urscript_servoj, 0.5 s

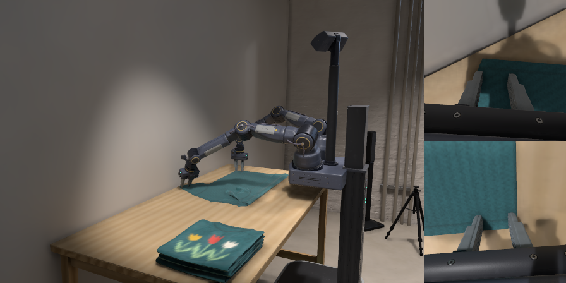R joints 15 72 19 58 -47 58 -71, 624 -235 15, 0 0 -100, 100 -1 0, 36. L joints 0 86 -58 40 -103 -51 102, 742 282 19, 43 -26 -86, -52 -86 0, 36. Torso joints 585. Base. Camera -375 2023 604, 47 -87 -16, -88 -47 0
servoj([0.2698, 1.2522, 0.3394, 1.0069, -0.8167, 1.0096, -1.2445]) # right
rq_move(171) # right
servoj([0.0034, 1.5035, -1.0093, 0.6953, -1.7959, -0.8879, 1.7843]) # left
rq_move(171) # left
set_torso([0.585])
set_base([0.000, 0.000, 0.0000])

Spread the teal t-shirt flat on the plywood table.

servoj([0.2713, 1.2608, 0.3379, 0.9987, -0.8171, 1.0075, -1.2480]) # right
servoj([0.0125, 1.5155, -1.0098, 0.6766, -1.7962, -0.8853, 1.7913]) # left
